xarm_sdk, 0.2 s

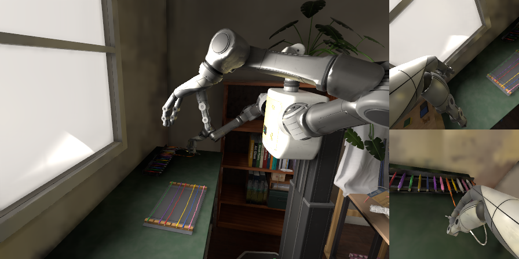R 514 -556 67, 19 22 -96, 76 -65 0, 0, tips 19 44 122, 19 59 124, 7 48 68, -11 47 61. L 482 380 548, 0 0 -100, -94 34 0, 104, tips 9 10 133, 25 -112 135, 6 -113 135, -11 -113 131. Base. Camera 451 1007 718, 2 -96 -29, -100 -3 2
right.set_servo_cartesian([513.5, -556.2, 66.9, -179.7, -16.9, 49.4])
right.set_gripper_position(0)
right.move_thumb(18.5, 43.7, 122.5)
right.move_index(19.2, 58.6, 123.7)
right.move_middle(7.3, 48.5, 68.5)
right.move_ring(-10.7, 46.5, 60.9)
left.set_servo_cartesian([482.0, 379.7, 548.2, 179.9, 0.2, -109.9])
left.set_gripper_position(850)
left.move_thumb(8.8, 10.0, 133.1)
left.move_index(24.9, -112.4, 134.9)
left.move_middle(6.5, -112.6, 135.3)
left.move_ring(-11.3, -113.3, 131.3)
base.move(0.0, 0.0, 0.0)

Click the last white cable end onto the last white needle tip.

right.set_servo_cartesian([517.6, -595.0, 61.0, -180.1, -16.0, 33.3])
right.set_gripper_position(1)
right.move_thumb(19.5, 54.2, 118.1)
right.move_index(21.2, 50.1, 119.2)
right.move_middle(7.2, 48.9, 68.0)
right.move_ring(-10.7, 46.3, 61.4)
left.set_servo_cartesian([482.1, 379.6, 548.2, 179.9, 0.3, -109.9])
